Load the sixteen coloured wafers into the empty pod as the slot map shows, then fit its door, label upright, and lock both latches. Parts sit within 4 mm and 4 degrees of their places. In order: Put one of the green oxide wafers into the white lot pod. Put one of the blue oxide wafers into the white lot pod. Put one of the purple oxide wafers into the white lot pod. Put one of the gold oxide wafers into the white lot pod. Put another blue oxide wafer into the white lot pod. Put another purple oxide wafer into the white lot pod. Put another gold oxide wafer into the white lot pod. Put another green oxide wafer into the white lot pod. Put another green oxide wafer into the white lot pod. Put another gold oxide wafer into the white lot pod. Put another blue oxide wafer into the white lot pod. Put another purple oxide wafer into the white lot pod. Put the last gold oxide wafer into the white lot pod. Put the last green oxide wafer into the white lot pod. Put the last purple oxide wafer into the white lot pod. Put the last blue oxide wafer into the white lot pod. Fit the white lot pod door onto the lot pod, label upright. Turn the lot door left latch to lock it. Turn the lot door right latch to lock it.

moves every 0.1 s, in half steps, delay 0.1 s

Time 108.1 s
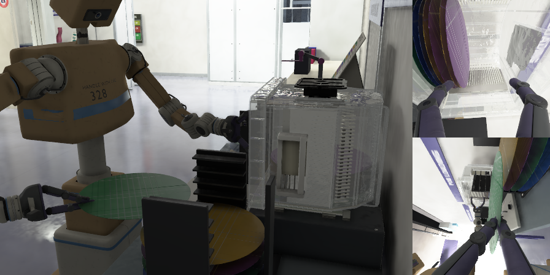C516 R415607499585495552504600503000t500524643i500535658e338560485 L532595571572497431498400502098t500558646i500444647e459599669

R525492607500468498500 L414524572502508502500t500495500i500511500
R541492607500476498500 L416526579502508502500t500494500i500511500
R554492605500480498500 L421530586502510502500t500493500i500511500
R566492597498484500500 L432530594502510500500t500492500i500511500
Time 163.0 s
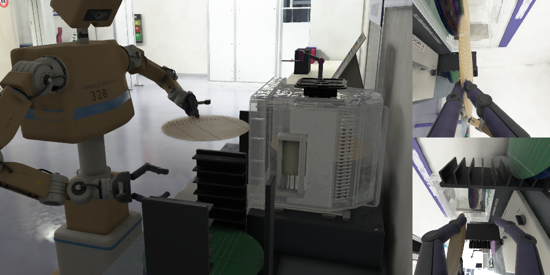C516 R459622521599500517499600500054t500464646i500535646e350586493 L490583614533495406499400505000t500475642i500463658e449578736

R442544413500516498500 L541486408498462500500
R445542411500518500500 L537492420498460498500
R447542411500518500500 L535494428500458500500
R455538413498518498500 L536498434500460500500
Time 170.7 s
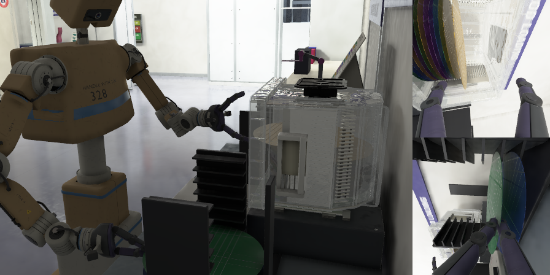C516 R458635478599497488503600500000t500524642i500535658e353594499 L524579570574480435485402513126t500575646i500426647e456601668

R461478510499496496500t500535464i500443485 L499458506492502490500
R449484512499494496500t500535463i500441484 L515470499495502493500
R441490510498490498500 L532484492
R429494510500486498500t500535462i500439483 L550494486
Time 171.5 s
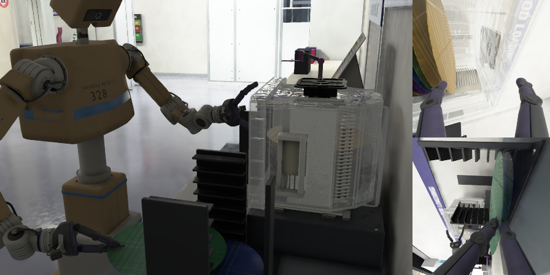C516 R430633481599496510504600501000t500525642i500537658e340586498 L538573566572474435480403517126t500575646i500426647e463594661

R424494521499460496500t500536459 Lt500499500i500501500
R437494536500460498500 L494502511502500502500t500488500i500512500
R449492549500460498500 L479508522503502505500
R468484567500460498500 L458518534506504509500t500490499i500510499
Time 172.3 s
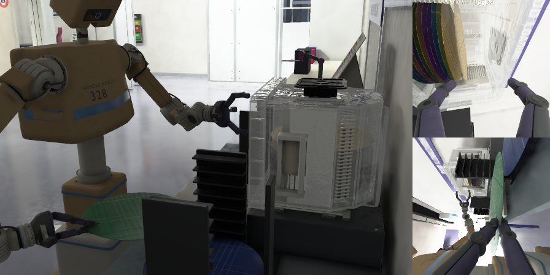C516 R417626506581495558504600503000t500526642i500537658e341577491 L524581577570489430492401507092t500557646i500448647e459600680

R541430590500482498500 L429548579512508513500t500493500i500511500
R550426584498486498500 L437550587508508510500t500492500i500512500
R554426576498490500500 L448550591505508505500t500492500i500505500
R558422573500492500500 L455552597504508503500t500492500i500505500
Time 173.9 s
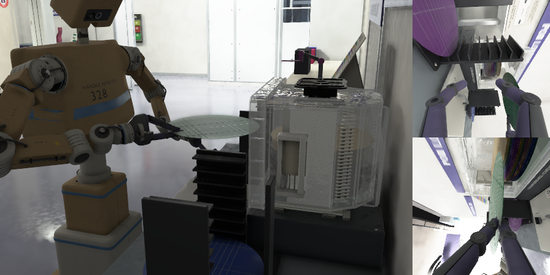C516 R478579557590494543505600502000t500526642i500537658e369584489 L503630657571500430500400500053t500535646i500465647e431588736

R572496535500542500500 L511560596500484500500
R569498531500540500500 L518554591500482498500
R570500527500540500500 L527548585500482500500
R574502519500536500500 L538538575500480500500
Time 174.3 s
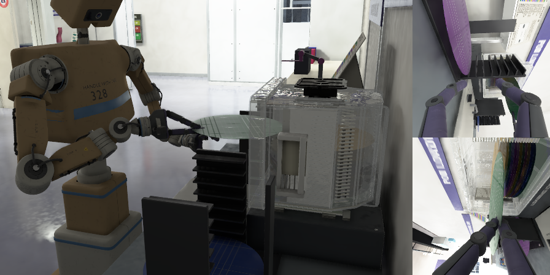C516 R491579561598494520506600501000t500526642i500537658e383604511 L506640673578500437500400500053t500535646i500465647e427592734

R580502510500530500500 L546526565500480500500
R578498500500522500500 L545518550500482500500
R576496487500514500500 L539510537500484500500
R565494483 L524504521500488500500
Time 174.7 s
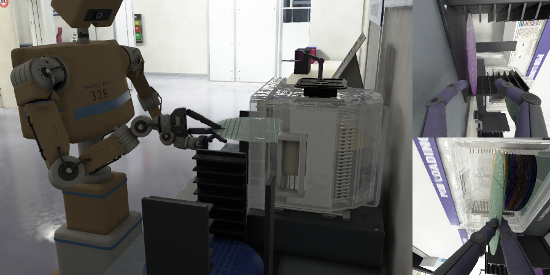C516 R509580561600495504505600500000t500526642i500537658e396607527 L516645686585499447500400501053t500535646i500465647e427597729

R551494482500502498500 L510500510
R533494488 L500498502
hold
hold
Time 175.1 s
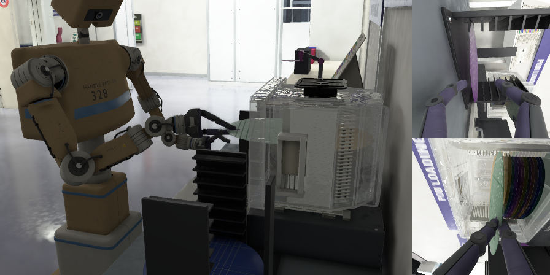C516 R515580559600495503505600500000t500526642i500537658e401605527 L517646687586499449500400501053t500535646i500465647e427598728

hold
hold
R498496498
L498496498
L499496496
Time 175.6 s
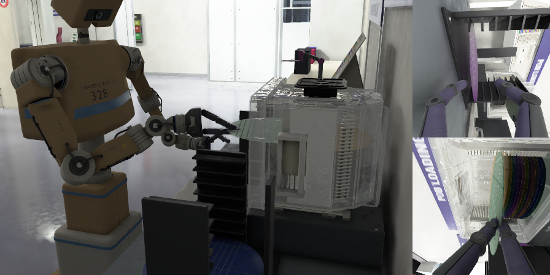C516 R515580559600495503505600500000t500526642i500537658e401605527 L517646687586500449500400500053t500535646i500465647e427598728

L497496495
L497496495
hold
hold
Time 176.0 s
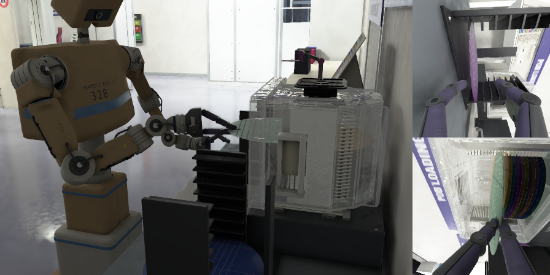C516 R515580559600495503505600500000t500526642i500537658e401605527 L517646686586499449500400501053t500535646i500465647e427598728

R496492497 L510496492
R499488496 L522494482
R501490496 L533494476
R503494495500500498500 L536496475
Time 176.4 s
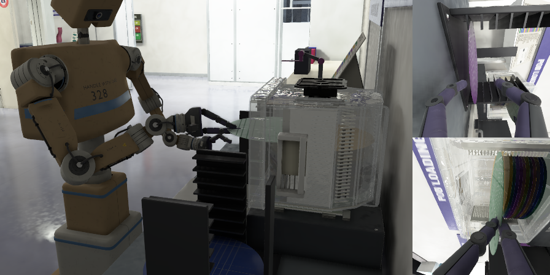C516 R515578559600495503505600500000t500526642i500537658e402604527 L520645684586499449499400501053t500535646i500465647e430599726

R509496494 L535496477
R514496493 L531496480
R518496493 L519496488
R520496492
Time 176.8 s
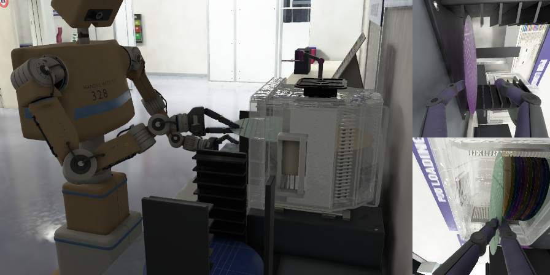C516 R518578558600495503505600500000t500526642i500537658e404603526 L528645679586499449499400501053t500535646i500465647e434600723

R529498488 L498496500502500500500
R538500483500500498500
R545500481501500496500
R547502479
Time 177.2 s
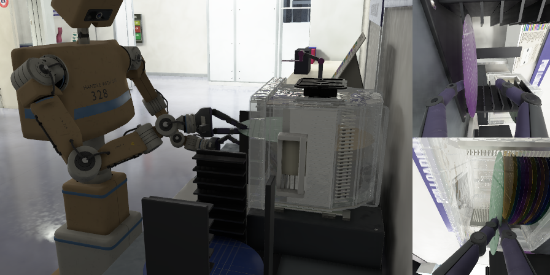C516 R527579555600494503506600500000t500526642i500537658e409600527 L528645679586500449500400500053t500535646i500465647e434600723

R540502484
R529500488498500498500
R514498491
hold
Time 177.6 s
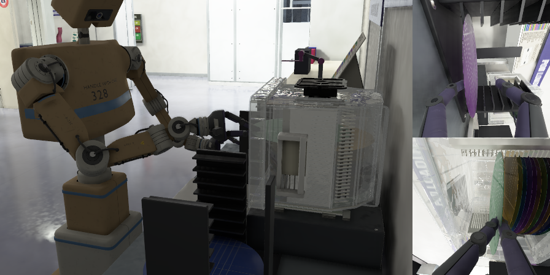C516 R534580552600493503507600500000t500526642i500537658e413597527 L528645679586500449500400500053t500535646i500465647e434600723

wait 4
R496496497
hold
hold
R496496497
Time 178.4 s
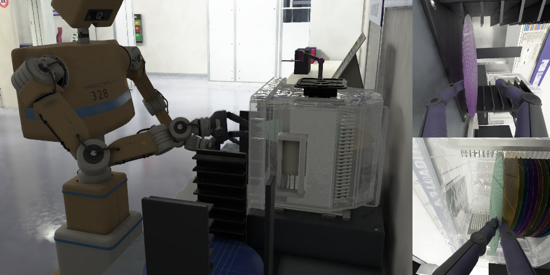C516 R534580552600493503507600500000t500526642i500537658e413597527 L528645679586500449500400500053t500535646i500465647e434600723

hold
Rt500509494i500476499
Rt500495503i500485500
Rt500463514i500508499
Rt500433512i500528493
Rt500416501i500539490
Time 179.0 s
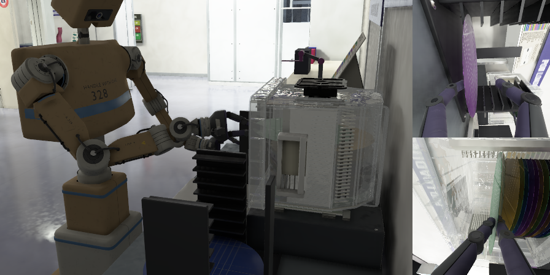C516 R534579552600492503508600500035t500490655i500541657e413597527 L528645679586500449500400500053t500535646i500465647e434600723

R496498499t500436491i500529492
Rt500466490i500518493
Rt500488494i500513493
hold
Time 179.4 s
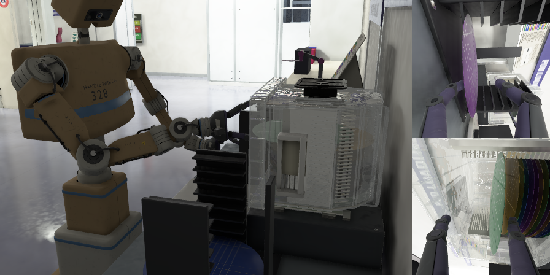C516 R534580552600492503508600500120t500428648i500565652e413597527 L528645679586500449500400500053t500535646i500465647e434600723

Rt500498499
Rt500499500 Lt500493503i500504502
Ri500502499 Lt500470504i500511506
Lt500448497i500518508
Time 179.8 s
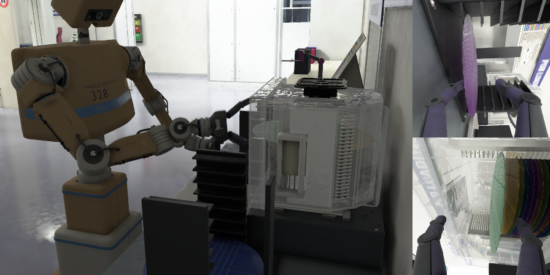C516 R534580552600492503508600500126t500425646i500574647e413597527 L528645679586500449500400500041t500526649i500468649e434600723

Lt500437483i500522506
hold
Lt500475486
Lt500481487i500523498
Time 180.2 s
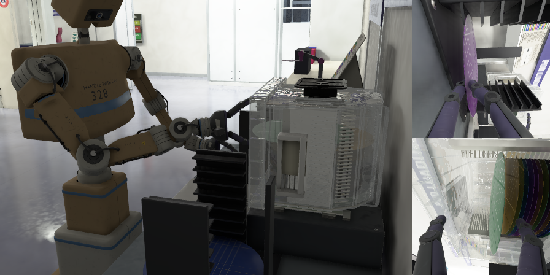C516 R534580552600492503508600500126t500425646i500574646e413597527 L528645679586500449500400500000t500480644i500468658e434600723

Lt500479485i500526497
Lt500477483i500529497
Lt500476482i500530496
R496498501 Lt500474480i500534495
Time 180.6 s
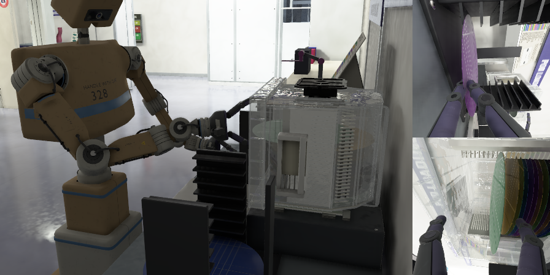C516 R534580552600492503508600500126t500425646i500574646e413597527 L528645679586499449499400500000t500480645i500467658e434600723

R482498517500500498500 Lt500472478i500536494
R468500536501498494500 Lt500470475i500539493
R457500552502498492500 Lt500469474i500542492
R451498557500498490500 Lt500468473i500545491
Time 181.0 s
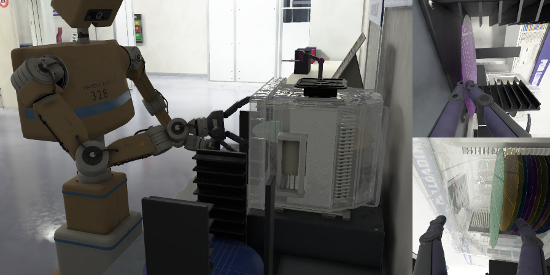C516 R530580556599490504510600500126t500425646i500574646e410600530 L528645679586499449499400500000t500478644i500467658e434600723

R457492552500498490500e487514516 Lt500468472i500547489
R468484536500498488500e494506507 L496500499t500468471i500550488
R478470516501498486500 L489492502498500500500t500467470i500553486
R485458505501498484500 L480482506497502495500t500467469i500555485
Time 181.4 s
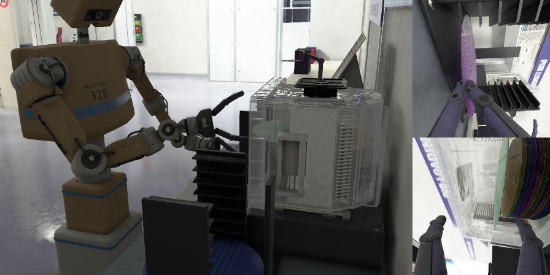C516 R522578566598483506517599501126t500425646i500574646e408602532 L528645679586499449499400500000t500478644i500467658e433600723

R493456496501498486500 L471478512497504495500t500466468i500558483
R504464493502498488500 L461478519497504495500t500466467i500560481
R523478486 L452486525499508496500i500563480
R541490482 L445490531499512496500t500465466i500563479
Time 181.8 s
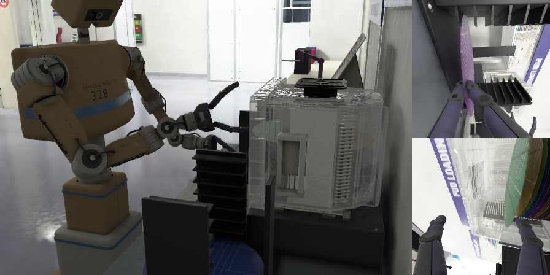C516 R523570566596474507526597502126t500425646i500574646e410601531 L522642682585496447497400503000t500477643i500466658e430597728

R555496479 L435496540498516498500t500465465i500564479
R560498478 L427494546498520500500t500465464i500565478
R549496480 L422496551500528498500
R532496484 L424494552500536498500t500464463
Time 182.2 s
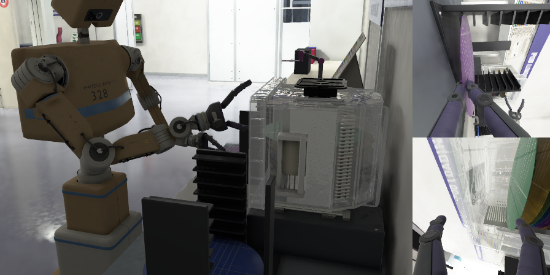C516 R534570562596474507526596502126t500425646i500574646e417595533 L509641691577496437497400503000t500477643i500466658e424594733

R514498491 L426494540498540498500t500464462
R501500496t500506500i500494500 L430490524498540498500
R482504498499498504500t500512500i500488500 L430482504498540498500t500464461
R464510499498498508500t500511500i500488500 L431468486498540498500
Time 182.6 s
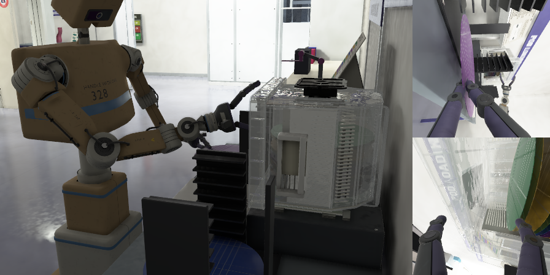C516 R537570561596474507526597502124t500429647i500570647e418595532 L494641698558496419498400504000t500477643i500466658e422594734

R441522498498496512500t500509500i500489500 L434452462498540498500
R425530499497494516500t500507500i500489500 L441442441498538498500
R411536498498492520500t500505500i500489500 L450432424498534498500
R403540494498492520500t500505500i500489500 L461428414498528500500
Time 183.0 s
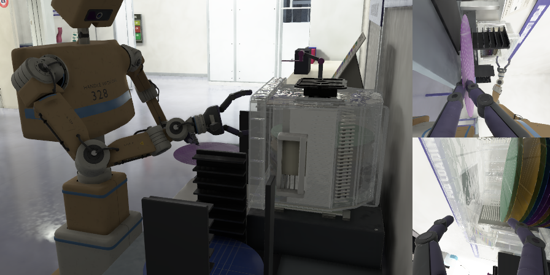C516 R525576561598484510516599501097t500442647i500555647e407600523 L481632689535496406498400504000t500477643i500466658e427581743

R400544490498492518500t500506500i500489500 L470430408498522500500
R400548481499492516500t500508500i500489500 L479430402498518500500
R404550472500492512500t500508500i500488500 L488430400498514500500
R409550465498492508500t500508500i500495500 L495430403500512500500
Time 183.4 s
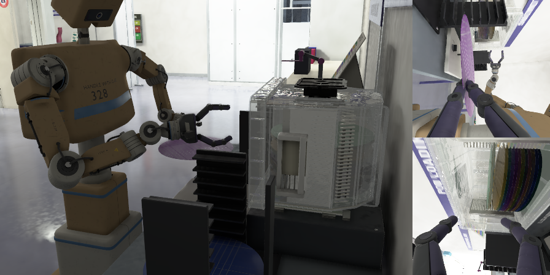C516 R503587557599498516502600501073t500451647i500540647e390602512 L475616668520494402499400506000t500477643i500466658e437566747

R413550458499492504500t500508500i500495500 L502432402
R414552452500494502500t500508500 L508430402500506498500
R417552446500494500500t500508500 L514432403
R420552445500494500500t500502499i500493499 L520434404
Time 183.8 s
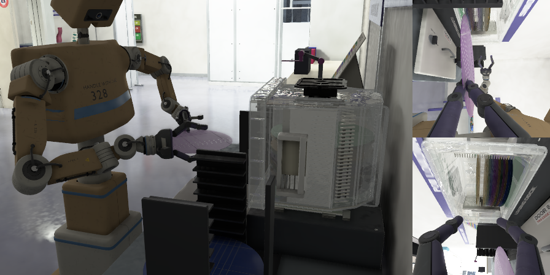C516 R486598548598500521500600500058t500461647i500536647e371598501 L477603649516495402499400505000t500477643i500466658e441561747

R420554443500494498500t500508498i500484497 L525436401500498500500
R424554441t500502500i500501500 L529438400500494500500
R427558436500500500500 L533442399500488498500
R432558433500504500500 L535450399500482498500
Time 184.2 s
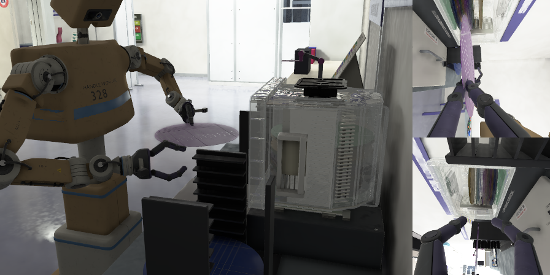C516 R470610536597500523500600500050t500465646i500531646e356590495 L483592629520495402499400505000t500477643i500466658e446569742

R439558430500508498500 L539462398500476500500
R442558427500510498500i500501500 L544472397500470500500
R448556426500512500500 L542484407500464500500
R450558424500514500500 L538490416500460498500
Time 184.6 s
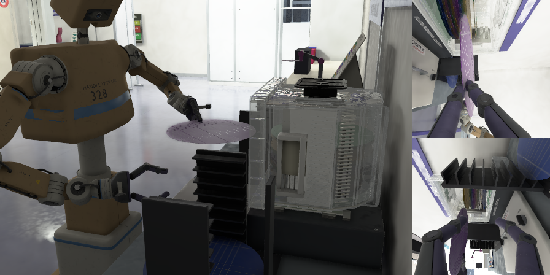C516 R460620523598500518500600500054t500464646i500535647e349586494 L491587611535495407498400505000t500477643i500466658e451586728

R450560424500514500500 L536494426500458500500
R450558424500514500500 L535494432500460500500
R454556425500516500500 L536492436500462500500
R458554424500516500500 L541492439500462500500
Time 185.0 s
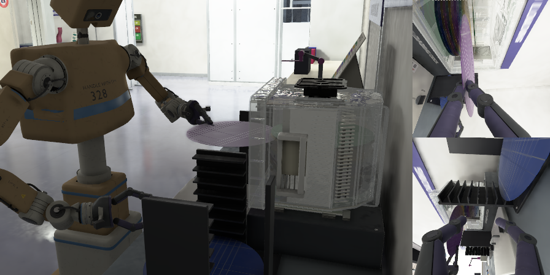C516 R449634505600500508500600500054t500464646i500535647e345589498 L501586594562495422497400504000t500477643i500466658e449603704

R469546422500518500500 L551492443500466500500
R481538423498518500500 L558490447500472500500
R493528425500520500500 L566490456500482500500
R502518431500518500500 L566494469
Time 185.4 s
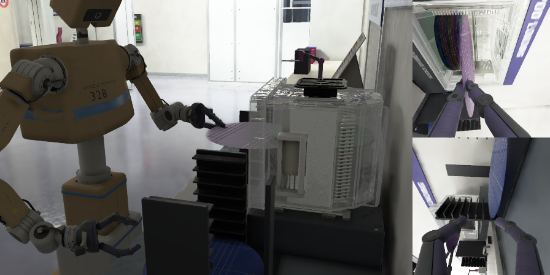C516 R444643490600500498500600500054t500464646i500535647e346595503 L511586585575495434496400503000t500477643i500466658e449607682

R505510444500516500500 L557494479498496498500
R507506458500512500500 L544494487
R502502478500508500500 L522494492500500500500
L507494497
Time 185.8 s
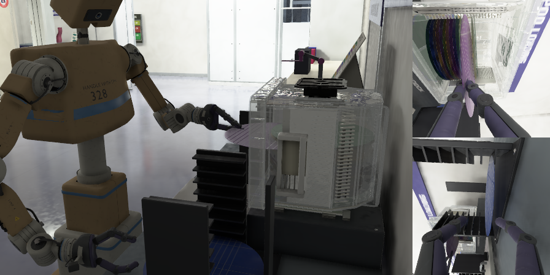C516 R446645479599499489501600500054t500464646i500535647e349598505 L522586581577495436496400503000t500477643i500466658e453604678

hold
R500496502
hold
L499496504498500498500
R501496504
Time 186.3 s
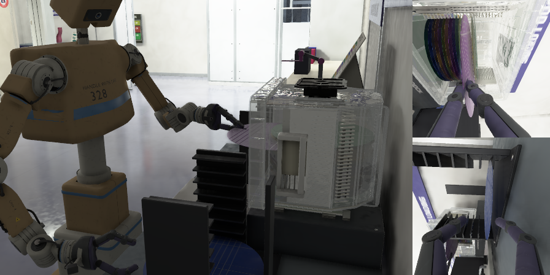C516 R446646478599500488500600500054t500464646i500535647e349598505 L523585580577495436497400503000t500477643i500466658e453604678

R503496507
hold
hold
hold
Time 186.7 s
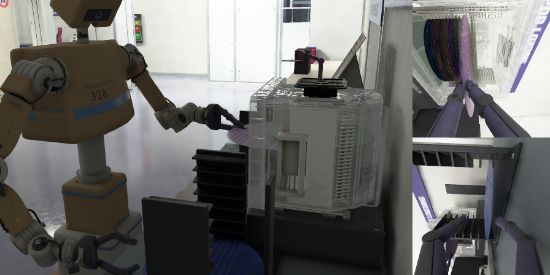C516 R446645479599500488501600500054t500464646i500535647e350598505 L523585580577495436496400503000t500477643i500466658e453604678

R512496500 L502496502
R529494500 L508494502
R543494499 L516494499
R547496498 L522496494
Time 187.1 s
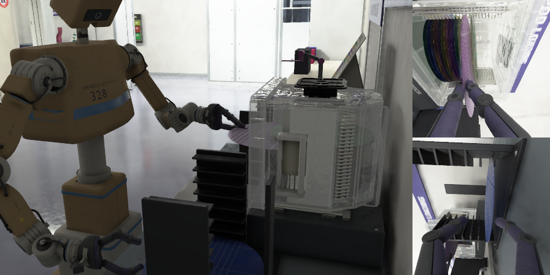C516 R451645479599499488501600500054t500464646i500535647e353599505 L524585580577495436496400503000t500477643i500466658e454604677

R546496497 L530496492
R537496497 L539496490
R520496500 L550496486
R508496502500500502500 L559498482
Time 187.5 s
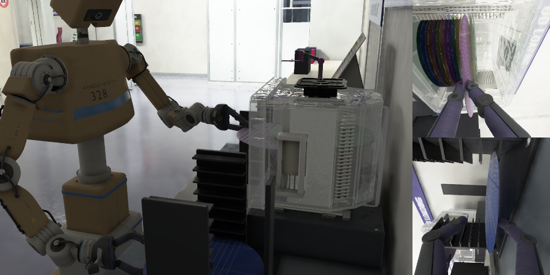C516 R459645478599499488501600500054t500464646i500535647e359600505 L534585576577495436496400504000t500477643i500466658e458601674

R500496502 L557498483
L546498487
L525498497
hold
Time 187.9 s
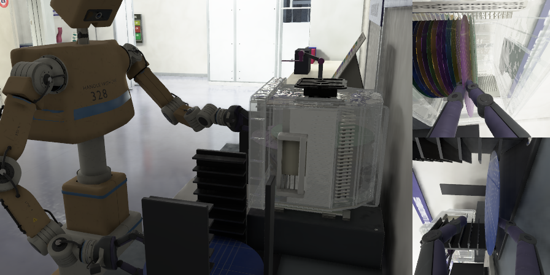C516 R459645478599500488500600500054t500464646i500535647e358600504 L542586574576495436496400503000t500477643i500466658e462596669

L499496504
hold
hold
hold
L497496505
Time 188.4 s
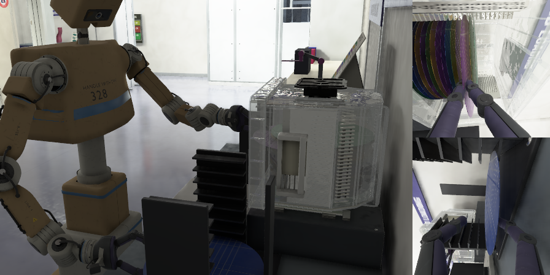C516 R459645478599500488500600500054t500464646i500535647e358600504 L542585574577495436496400503000t500477643i500466658e463596669

L498496508
hold
hold
hold
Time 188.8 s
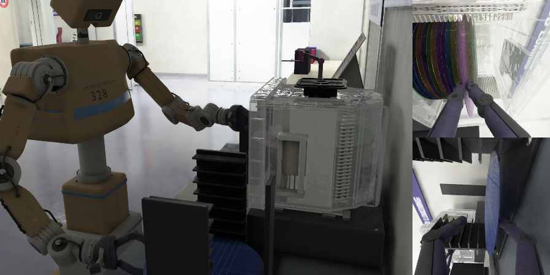C516 R459645478599500488500600500054t500464646i500535647e358600504 L543585574577495436496400503000t500477643i500466658e463596669

Lt500491494i500520499
Lt500511506i500507500
Lt500545513i500485497
Lt500574509i500466492
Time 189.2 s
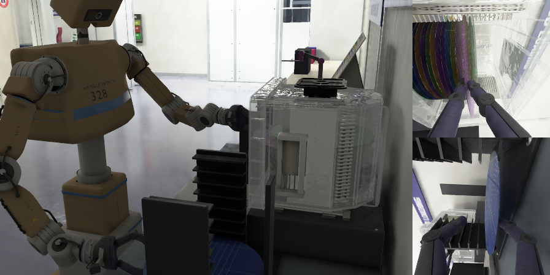C516 R459645478599500488500600500054t500464646i500535647e358600504 L542585574577494436496400504007t500491650i500468658e463596669

Lt500584496i500456488
L497498504i500470490
Lt500526491i500483493
Lt500508496i500492495
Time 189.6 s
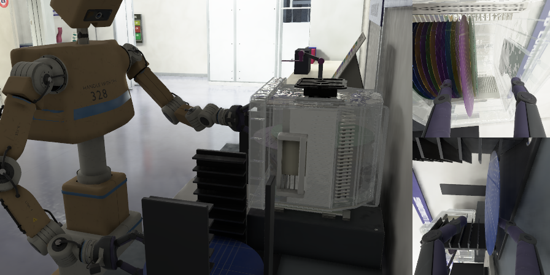C516 R459645478599500488500600500054t500464646i500535647e358600504 L542585574577494436496400504125t500573647i500431650e462596669

hold
Rt500502500
Rt500518503i500491502
Rt500540502i500487507
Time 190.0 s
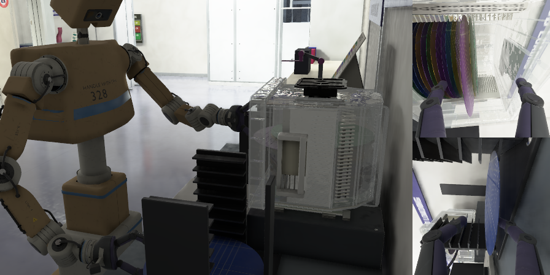C516 R459645478599500488500600500048t500469647i500533647e358600504 L542585574577494436496400504126t500575646i500426647e462596669

Rt500557492i500481508
Rt500557481i500480505
Ri500484502
Ri500481499
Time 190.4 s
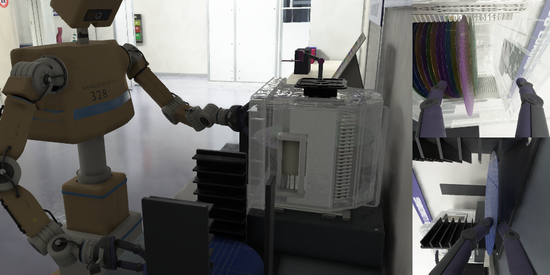C516 R459645478599500488500600500000t500521644i500533657e358600504 L542585574577494436496400504126t500575646i500426647e463596669

Rt500522484i500475498
Rt500523483i500472497
Rt500524482i500471497
Rt500525480i500466495 L492496500
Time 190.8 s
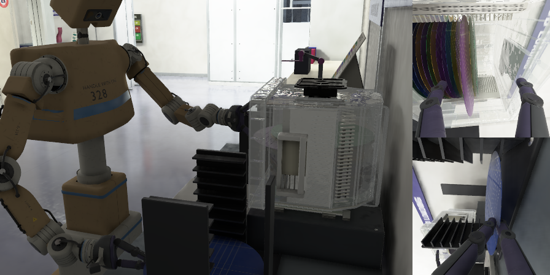C516 R459645478599499488501600500000t500521644i500534658e358600504 L542585574577494436496400504126t500575646i500426647e463596669

Rt500527478i500464494 L471498494498500498500
Rt500531474i500461493 L448498487495502495500
Rt500531473i500459492 L428498483493502493500
Rt500533471i500456491 L428496483493502493500
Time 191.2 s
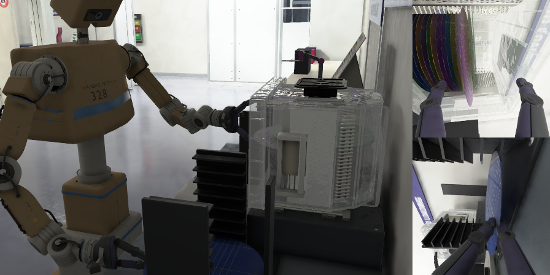C516 R459645477599499488501600500000t500522644i500533658e359600505 L533585572576491435493400506126t500575646i500426647e459599669

Rt500534469i500453490 L439490487492502490500
R495498503500500500500i500451488 L458478493492502490500
R487490505498500498500t500535468i500448487 L475464501490502488500
R476482507499498496500t500535467i500445485 L491458506488502487500
